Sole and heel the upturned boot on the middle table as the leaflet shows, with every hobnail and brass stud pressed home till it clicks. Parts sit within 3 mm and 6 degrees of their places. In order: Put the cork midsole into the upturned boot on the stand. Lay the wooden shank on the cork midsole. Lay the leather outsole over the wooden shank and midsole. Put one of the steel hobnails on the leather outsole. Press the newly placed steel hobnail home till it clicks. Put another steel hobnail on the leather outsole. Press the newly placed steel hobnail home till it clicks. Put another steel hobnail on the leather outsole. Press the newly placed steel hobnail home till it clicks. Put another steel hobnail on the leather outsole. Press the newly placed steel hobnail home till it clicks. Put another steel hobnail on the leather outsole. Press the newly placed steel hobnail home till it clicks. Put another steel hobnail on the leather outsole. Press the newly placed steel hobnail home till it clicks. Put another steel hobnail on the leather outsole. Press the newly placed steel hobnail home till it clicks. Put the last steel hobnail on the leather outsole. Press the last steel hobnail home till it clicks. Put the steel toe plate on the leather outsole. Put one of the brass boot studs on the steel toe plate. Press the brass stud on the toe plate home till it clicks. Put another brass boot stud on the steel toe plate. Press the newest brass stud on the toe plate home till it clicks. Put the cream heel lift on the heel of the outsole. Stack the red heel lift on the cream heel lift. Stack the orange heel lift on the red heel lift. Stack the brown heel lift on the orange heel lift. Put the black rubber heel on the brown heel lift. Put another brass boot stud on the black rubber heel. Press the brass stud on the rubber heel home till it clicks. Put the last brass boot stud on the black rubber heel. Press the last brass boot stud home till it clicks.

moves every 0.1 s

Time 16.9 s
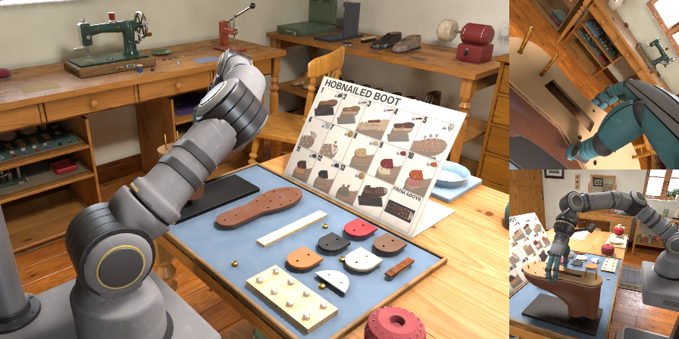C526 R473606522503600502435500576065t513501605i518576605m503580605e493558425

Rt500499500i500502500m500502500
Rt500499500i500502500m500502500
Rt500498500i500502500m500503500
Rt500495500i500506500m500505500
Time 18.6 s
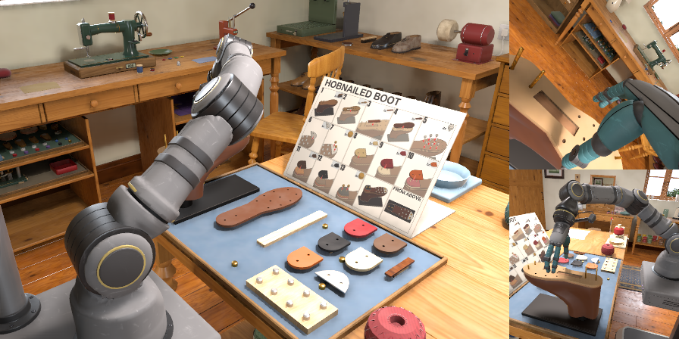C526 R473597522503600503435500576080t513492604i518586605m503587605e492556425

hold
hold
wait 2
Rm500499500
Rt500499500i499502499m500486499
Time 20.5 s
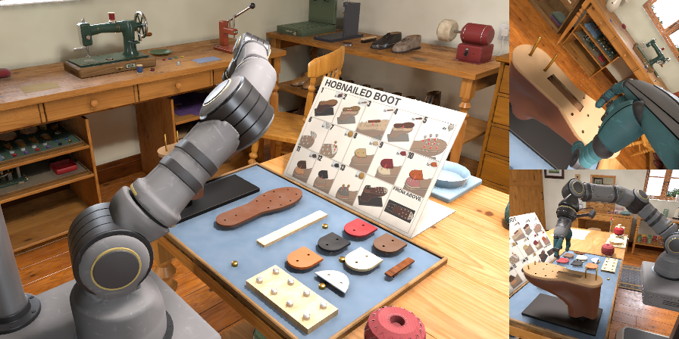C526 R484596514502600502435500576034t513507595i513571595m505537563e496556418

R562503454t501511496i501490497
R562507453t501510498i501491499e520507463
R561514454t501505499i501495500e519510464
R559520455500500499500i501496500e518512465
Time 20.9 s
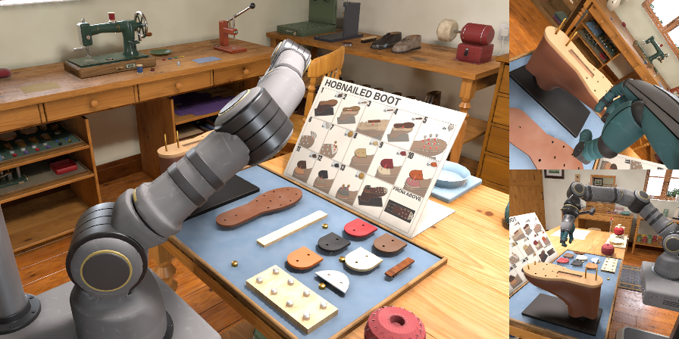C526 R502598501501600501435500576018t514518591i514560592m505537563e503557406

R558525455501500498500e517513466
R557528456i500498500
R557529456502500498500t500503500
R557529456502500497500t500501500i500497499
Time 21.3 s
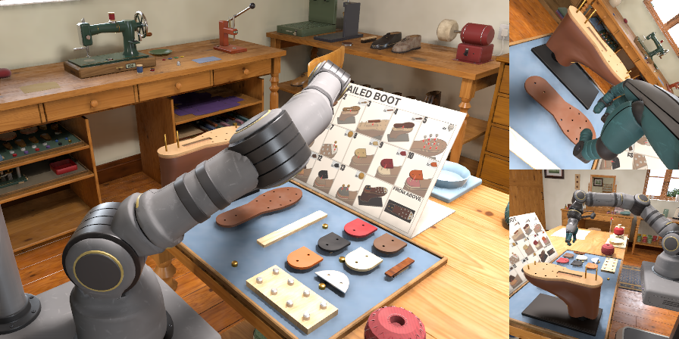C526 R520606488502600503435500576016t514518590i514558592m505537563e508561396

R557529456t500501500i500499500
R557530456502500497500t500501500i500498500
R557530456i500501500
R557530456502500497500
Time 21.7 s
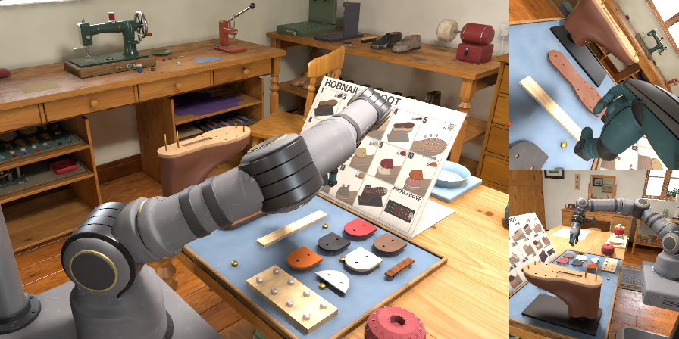C526 R537615475505600505435500576014t514520590i514557592m505537562e511567389

R557530456t500501500
R557530456502501497500
R557530457
R557530457502500497500
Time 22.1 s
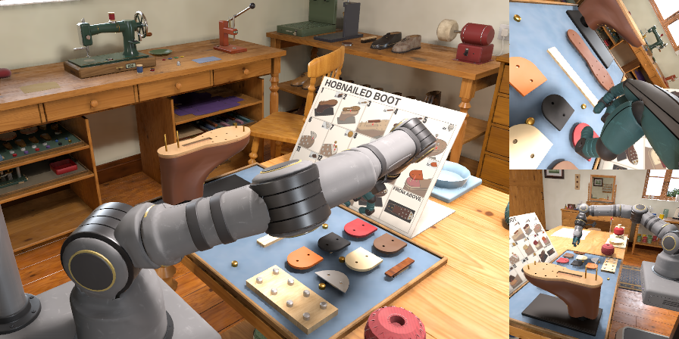C526 R555624462507599507435499576013t514521590i514558591m505537563e514574387

R554531458501500497500
R551533461501500497500
R541534468
R528534478
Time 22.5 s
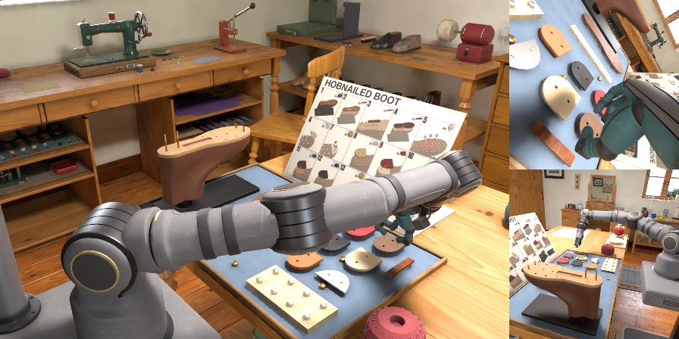C526 R571634450510599509435499576013t514521590i514558591m505537563e516584392

R515528488500500499500
R506518495
hold
hold
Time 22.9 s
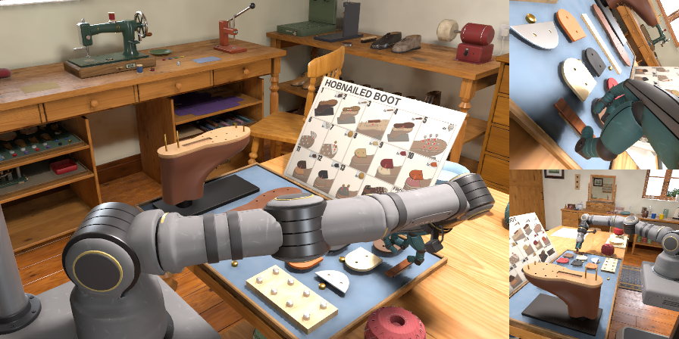C526 R574641447510599509435500576013t514521590i514558591m505537563e517590395

hold
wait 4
R500499501
hold
hold
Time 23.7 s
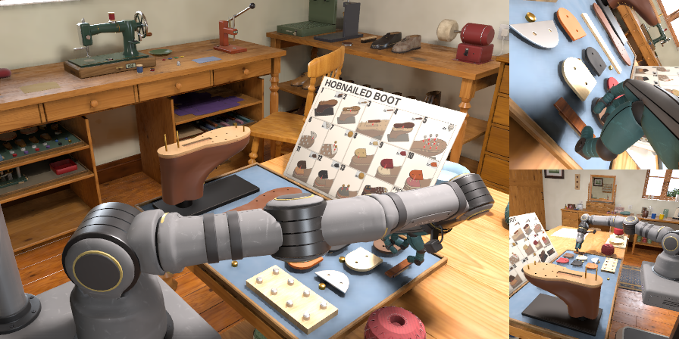C526 R574641447510599509435500576013t514521590i514558591m505537563e517590395

hold
R499506499
R498512499
R498517498
R499516499
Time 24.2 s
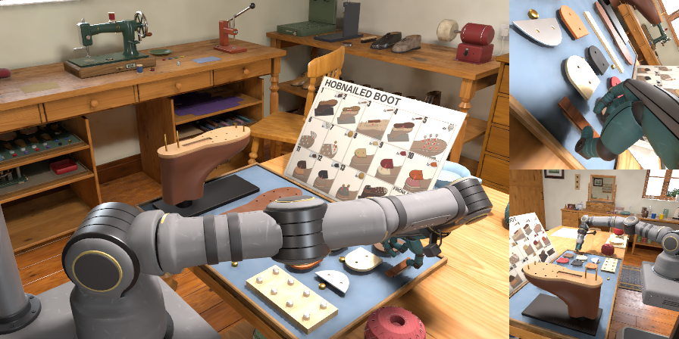C526 R574643447510599509435500576013t514521590i514558591m505537563e517590394

R499512500
hold
hold
Rt500503500i500498500
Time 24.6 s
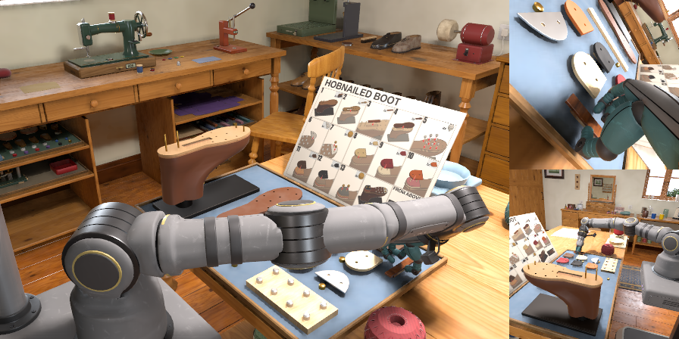C526 R574646447510599509435500576013t514521590i514558591m505537563e517591394

Rt500505500i500495500
hold
Ri500495500
Ri500495500
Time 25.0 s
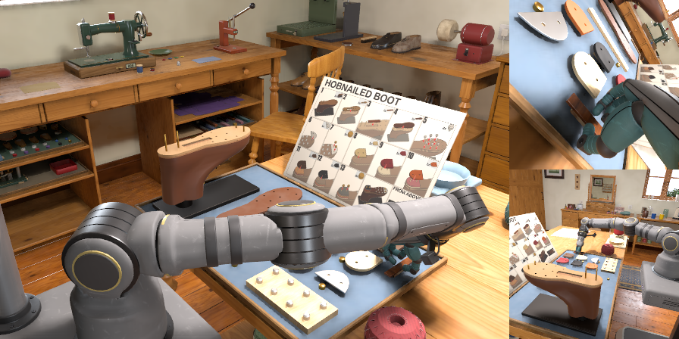C526 R574646447510599509435500576006t514526591i515553592m505537562e517592394

Rt500501500i500495500
Rt500502500i500495500
Rt500499499i500499499
Rt501502498i501497498m500500498
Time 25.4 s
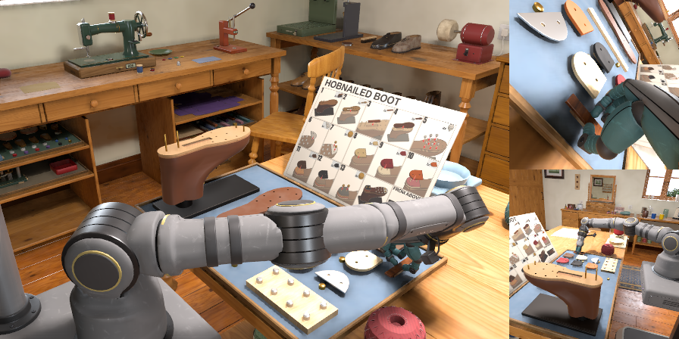C526 R574646447510599509435500576005t514526591i515550592m505537562e517591394

Rm500500497
Rt501504499i501497499
Rm500500497
Ri500496499
Rm500500497
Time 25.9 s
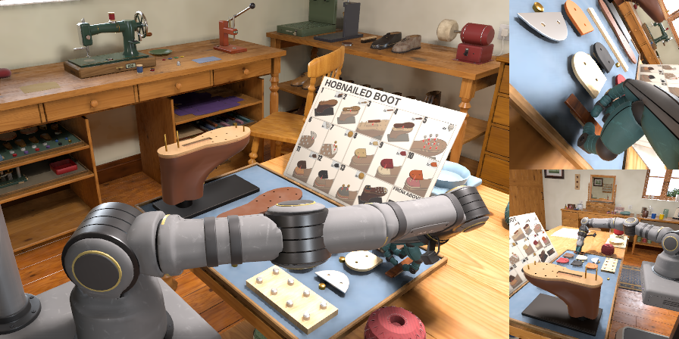C526 R574646447510599509435500576004t515526590i515550592m505537558e517591394

hold
hold
R500496500m500500498
R500491500
R498480501
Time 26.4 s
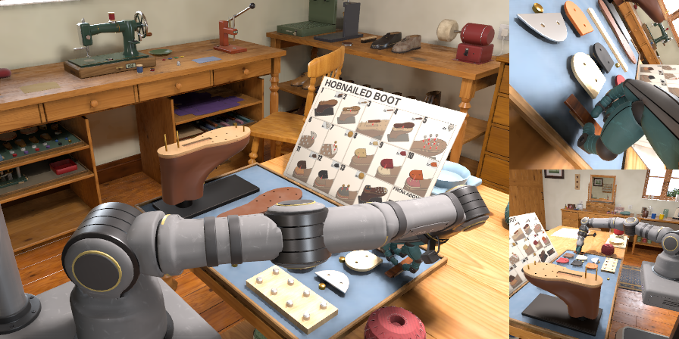C526 R574646447511599509435500576004t515526591i515549592m505537555e517591394

R495470504e499486492
R482465513
R467465523
R452468532
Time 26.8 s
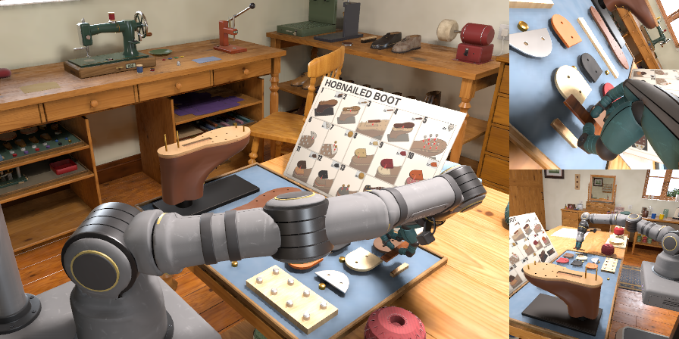C526 R570637450511599509435500576004t515526591i515549592m505537555e517585389

R443470537
R439471540
R438472541e490471489
R438472541
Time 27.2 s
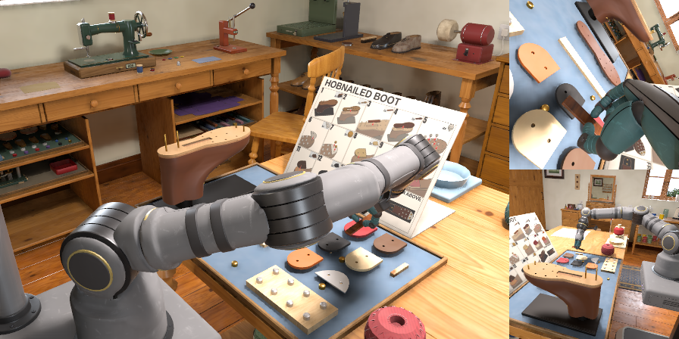C526 R553628461511599509435501576004t515526591i515549592m505537555e513574383

R438472542
R439471541
R438471542
R439471541
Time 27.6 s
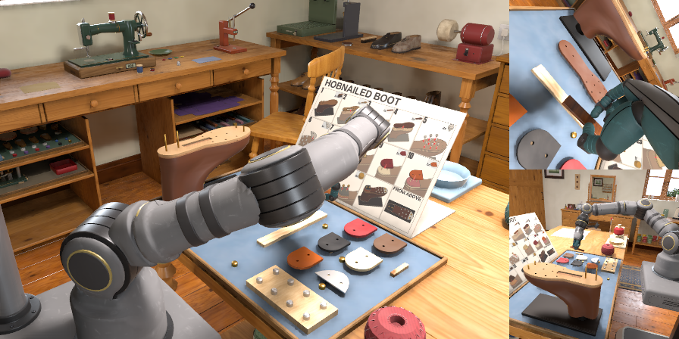C526 R534619473511599509435501576004t515526591i515549592m505537555e510566384

R439472541
R439472541
R439472541
R438472541
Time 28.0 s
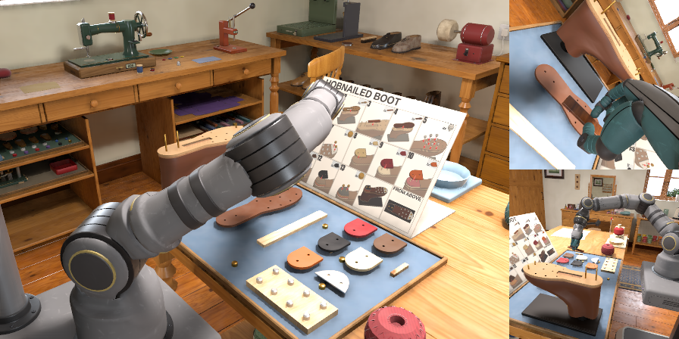C526 R516611486511599508435501576004t515526591i515549592m505537555e506558390

R438471542e485482529
R438472542
R438474542
R438478542
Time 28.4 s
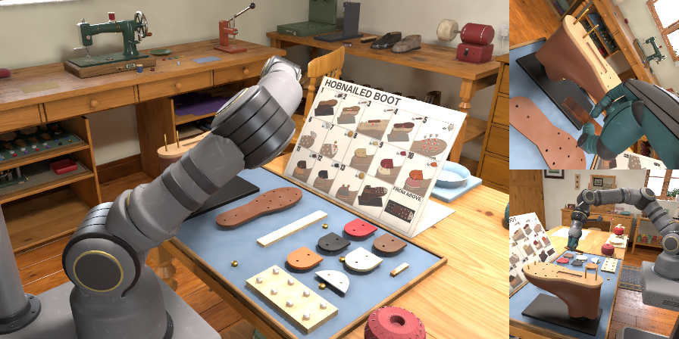C526 R497602498511599508435500576004t515526591i515549592m505537555e501552399

R437484542
R436491542
R437496541
R446501535
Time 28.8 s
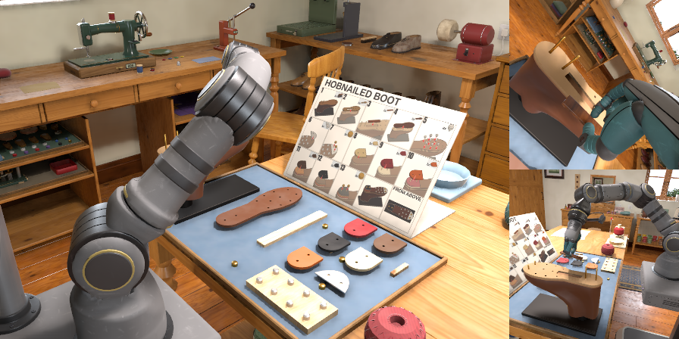C526 R478599511511599508435501576004t515526591i515549592m505537555e494549411

R458502528
R475503517
hold
R496500503
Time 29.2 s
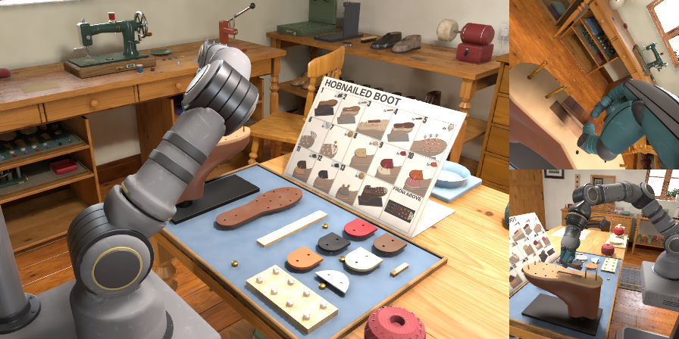C526 R467599518511599509435500576004t515526591i515549592m505537555e490550418

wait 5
R501500499
hold
hold
R504506498
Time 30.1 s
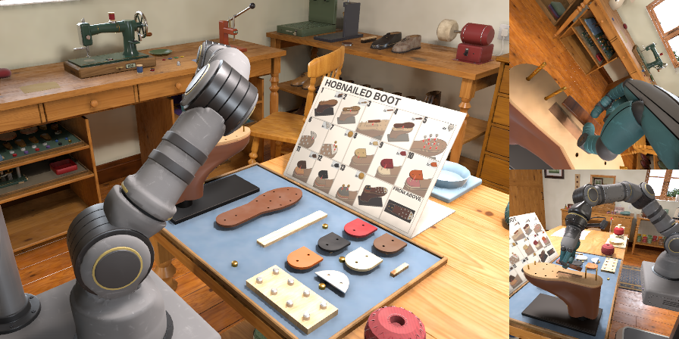C526 R467600518511599509435500576004t515526591i515549592m505537555e490550418

R507512497
R507516498
R505514499
R502510500
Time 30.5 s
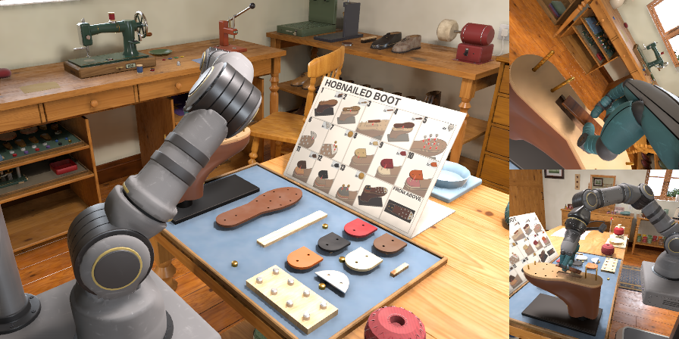C526 R468603518511599509435500576004t515526591i515549592m505537555e491551418

hold
hold
hold
hold
R499500500
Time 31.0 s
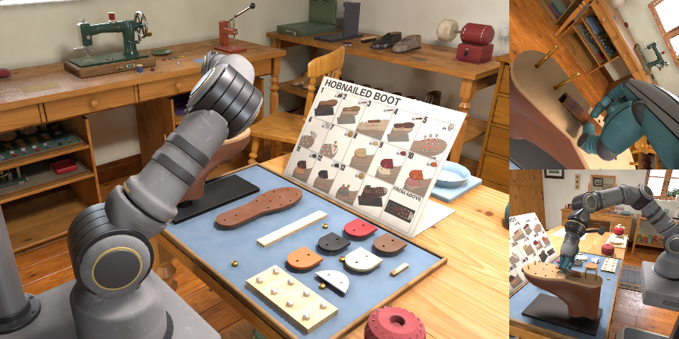C526 R468605518511599509435500576004t515526591i515549592m505537555e491551418

R499502501
R498503502
R498503502
R499503502
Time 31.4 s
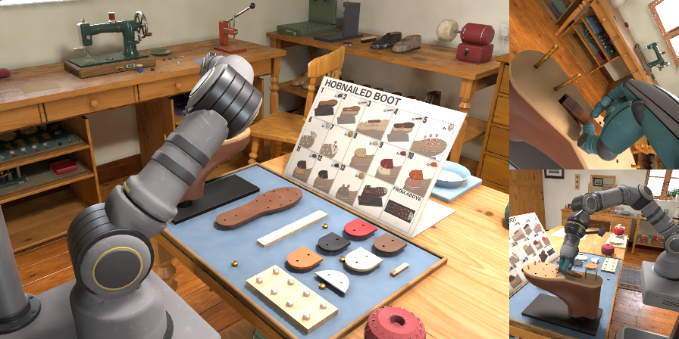C526 R468606519511599509435500576004t515526591i515549592m505537555e491551419

R499503501
R499503500
R499503499
R499503498499500501500
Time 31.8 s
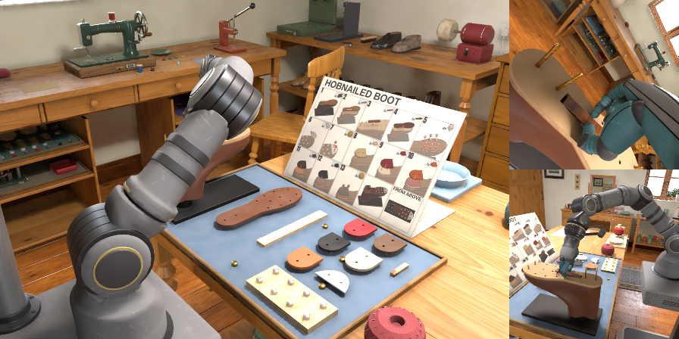C526 R467607519511599509435500576004t515526591i515549592m505537555e491551419

R499502497499500502500
R499502497498500503500
hold
R500500498499500502500
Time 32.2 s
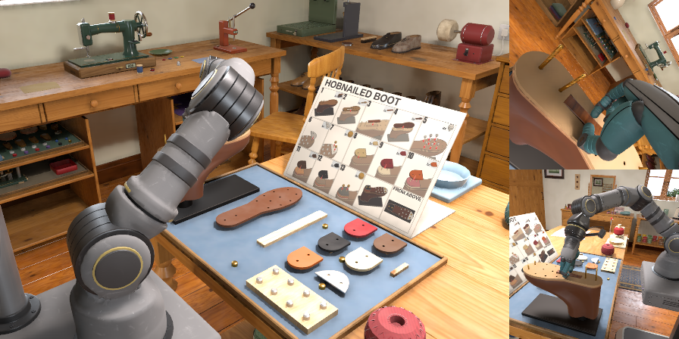C526 R467608518508599507435500576004t515526591i515549592m505537555e492552419

R500500499
hold
hold
hold
Rt500503499
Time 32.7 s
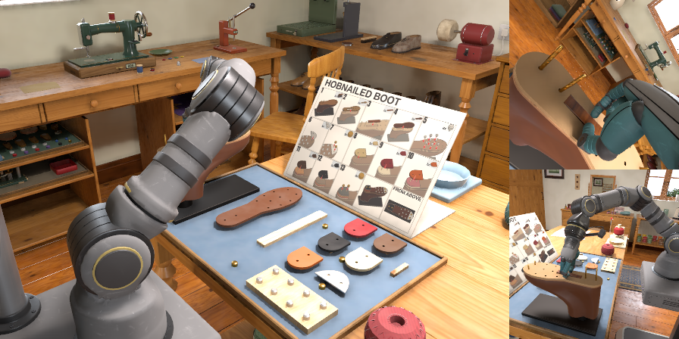C526 R467608518507599507435499576004t515526591i515549592m505537555e492552419

Rt500501500i500499500
Rt500499500i500501500
Rt500498500i500502500
Rt500498500i500503500
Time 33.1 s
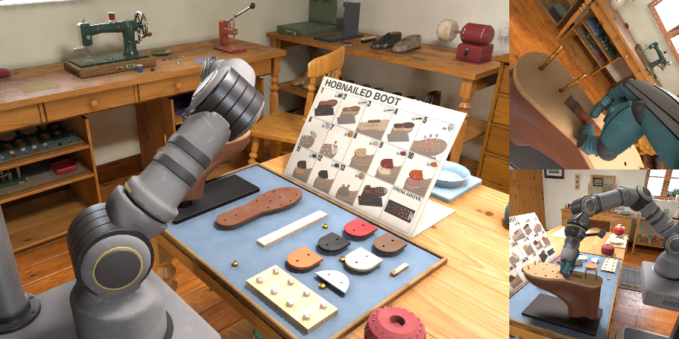C526 R467608518507599507435499576006t515525591i515550592m505537555e492552419

Rt500497500i500504500
Rt500494500i499508500m500500501
Rt499497500i498509500m500500504
Ri498508500m500500505
